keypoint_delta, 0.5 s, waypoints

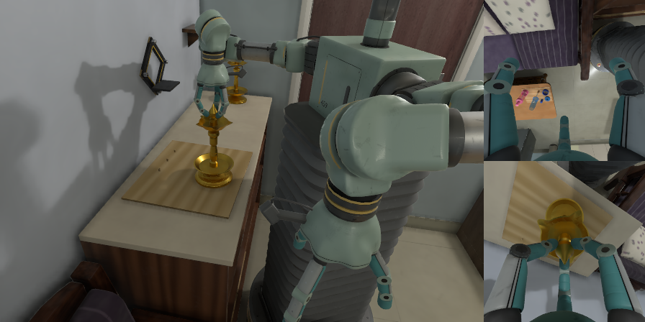R -72 368 865, 0 100 0, -21 0 -98, 25, tips 0 -20 146, 18 10 146, -18 10 146. L 134 372 266, 0 100 0, -27 0 96, 142, tips 0 82 147, 71 -41 147, -71 -41 147. Base. Camera 624, 2 53 85, 100 -5 0

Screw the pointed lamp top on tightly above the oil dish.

R500501499510500517490500486t500489500i509505500m491505500 L500500500500500500500500500 B500500500
